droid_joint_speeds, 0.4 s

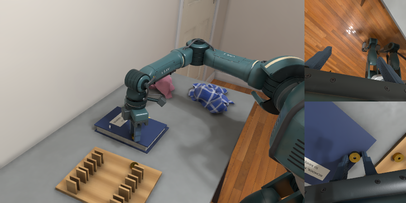R joints 92 49 -96 94 -89 85 -153, 494 -255 49, 0 0 -100, -31 95 0, 32. L joints 25 128 -2 116 133 -96 19, 273 390 295, 0 0 -100, 0 -100 0, 110. Torso joints 261. Base. Camera 531 490 645, -10 -85 -52, -99 8 7

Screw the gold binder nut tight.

[0.00, 0.00, 0.00, 0.00, -0.01, 0.00, 1.16, 0.80, 0.00, 0.00, 0.00, 0.00, 0.00, 0.00, 0.00, 0.00, 0.001, 0.000, 0.000, 0.000]
